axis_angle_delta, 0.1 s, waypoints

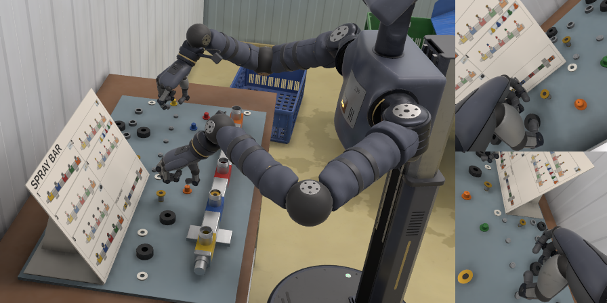R 573 -232 130, 0 0 -100, 81 59 0, 20, tips 17 22 107, 17 72 107, 6 43 74, -10 40 66, -21 39 59. L 580 93 94, 0 0 -100, -95 32 0, 21, tips 16 -22 106, 17 -71 107, 6 -44 74, -10 -40 66, -21 -39 60. Camera 665 1330 1063, -14 -81 -57, -99 13 5

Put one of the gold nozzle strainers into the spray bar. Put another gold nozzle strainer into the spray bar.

right position: 6.0 3.3 0.0; rotation: -0.03 -0.02 -1.00 10.8; gripper: 2.0; thumb: 0.1 0.0 -0.1; index: 0.0 -0.1 0.0; middle: 0.0 0.0 -0.1; ring: 0.0 0.0 0.0; little: 0.0 0.0 0.0
left position: 2.3 -1.9 -2.3; rotation: -0.11 0.08 -0.99 2.2; gripper: 2.1; thumb: 0.0 0.0 0.0; index: 0.0 0.0 0.0; middle: 0.0 0.0 0.0; ring: 0.0 0.0 0.0; little: 0.1 0.0 0.0
